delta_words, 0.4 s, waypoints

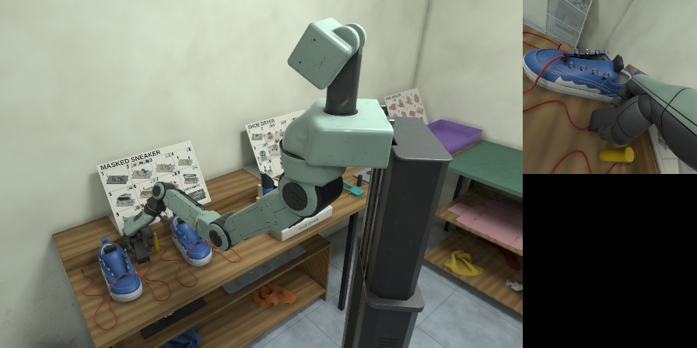R -483 901 1072, 0 100 0, -96 0 -27, 23, tips 20 26 149, 20 84 150, 8 52 81, -13 48 73. Base. Camera 952, -1 47 88, 100 1 0

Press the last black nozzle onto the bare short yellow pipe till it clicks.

R up 31 close 15t502525494i504475493m500501496r500502496 B500500500
